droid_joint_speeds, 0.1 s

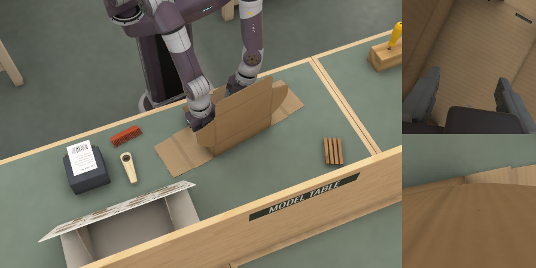R joints -7 31 50 64 0 24 5, 523 -133 80, 17 2 -98, 5 -100 -1, 0. L joints -16 43 24 92 -107 -17 57, 479 3 78, 17 -34 -93, -93 -36 -4, 70. Torso joints 736. Base. Camera 1253 -465 1380, -49 21 -85, 46 89 -4

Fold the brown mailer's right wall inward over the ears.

[0.00, 0.00, 0.00, 0.00, 0.00, 0.00, 0.00, 1.00, -0.22, -1.42, 1.60, -0.32, 1.90, 0.72, -0.34, 0.25, 0.001, 0.000, 0.000, 0.00]
